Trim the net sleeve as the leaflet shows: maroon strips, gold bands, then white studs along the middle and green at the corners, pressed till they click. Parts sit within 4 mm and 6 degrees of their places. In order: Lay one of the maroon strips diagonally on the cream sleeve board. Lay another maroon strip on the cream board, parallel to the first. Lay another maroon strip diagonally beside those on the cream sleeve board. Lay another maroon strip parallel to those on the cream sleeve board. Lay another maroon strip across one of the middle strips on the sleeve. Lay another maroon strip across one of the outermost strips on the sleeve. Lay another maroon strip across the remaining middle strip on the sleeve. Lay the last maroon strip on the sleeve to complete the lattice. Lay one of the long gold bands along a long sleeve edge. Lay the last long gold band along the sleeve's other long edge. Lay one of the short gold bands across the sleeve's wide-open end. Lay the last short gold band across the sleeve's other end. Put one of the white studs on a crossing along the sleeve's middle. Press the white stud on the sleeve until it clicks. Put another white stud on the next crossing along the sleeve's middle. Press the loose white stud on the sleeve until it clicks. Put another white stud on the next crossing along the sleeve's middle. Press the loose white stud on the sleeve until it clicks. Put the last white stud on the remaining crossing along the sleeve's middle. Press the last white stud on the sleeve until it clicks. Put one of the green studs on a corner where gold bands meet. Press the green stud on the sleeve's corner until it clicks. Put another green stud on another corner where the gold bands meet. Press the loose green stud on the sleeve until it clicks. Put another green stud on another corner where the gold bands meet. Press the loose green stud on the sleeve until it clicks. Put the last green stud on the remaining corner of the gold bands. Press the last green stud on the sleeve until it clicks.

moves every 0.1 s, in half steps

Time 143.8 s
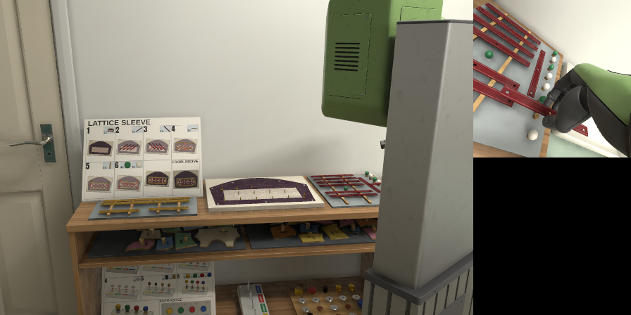C516 R635621596509600498504501600015t514531625i524560626m506562626r490540563e661509552

B500500505
B500500515
R500500500 B500500528
R497500500 B500500539
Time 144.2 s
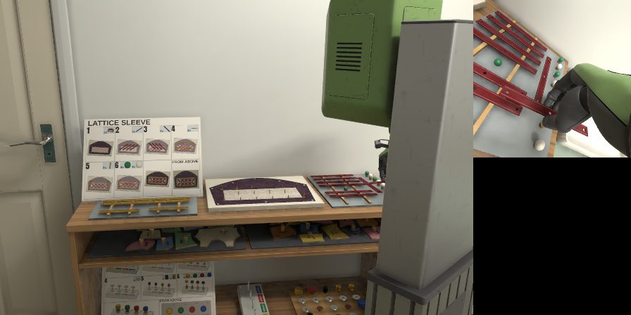C516 R628621599509600499499501600015t514531625i524560626m506562626r490540563e658509555

R496500501500500500500 B500500549
B500500557
B500500565
B500500571
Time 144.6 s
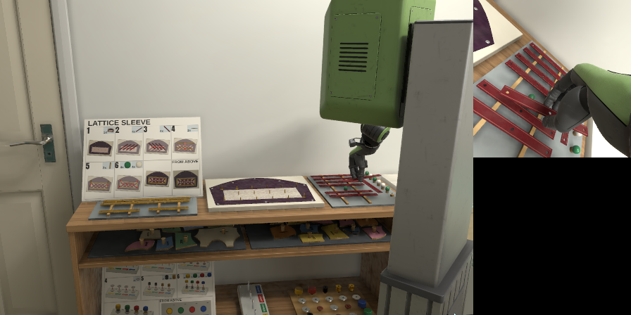C516 R602621607509600500482501598015t514531625i524560626m506562626r490540563e641509567

R497498500 B500500577
B500500581
B500500583
B500500583
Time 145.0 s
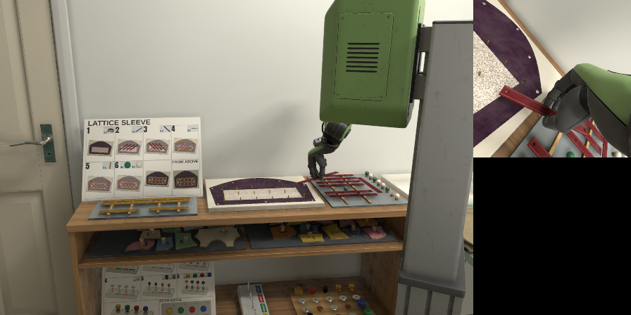C516 R567621609509600502459501591015t514531625i524560626m506562626r490540563e613509580

B500500581
B500500579
B500500574
B500500568
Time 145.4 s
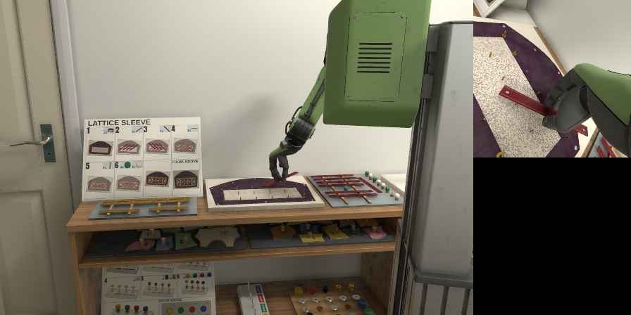C516 R533621604508600504440501580015t514531625i524560626m506562626r490540563e584509586

B500500561
R501500499 B500500552
B500500543
R503500500 B500500532
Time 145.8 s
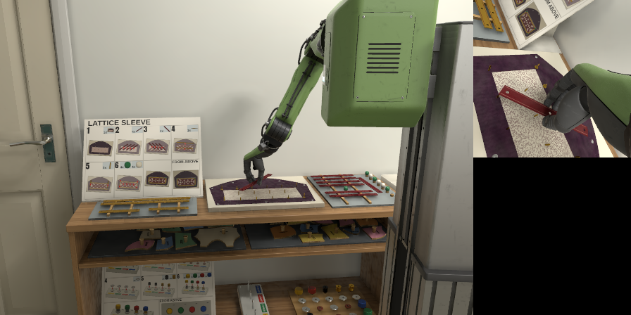C516 R512621596507600505429501571015t514531625i524560626m506562626r490540563e564509586

B500500521
R501500501 B500500510
R501500501
hold
